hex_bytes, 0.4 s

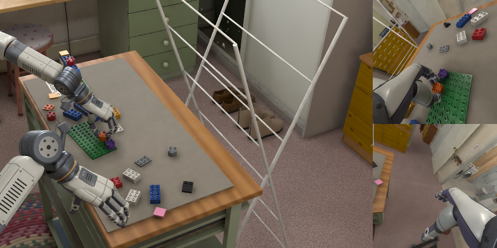R -165 919 858, 0 100 0, 100 0 -9, 96, tips 15 -12 123, 21 106 124, 4 106 125, -13 107 122, -28 104 102. L -242 1170 1458, 1 100 1, -99 1 11, 27, tips 15 -26 124, 24 -67 125, 6 -68 125, -10 -41 61, -21 -40 55. Base. Camera 1214, 2 61 79, 100 -4 0

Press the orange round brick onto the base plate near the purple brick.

800800800800800800000800800800800800800800800800800800800800800800800800823800800800E018157FB7FD800800800800800800800800800800800800800800800
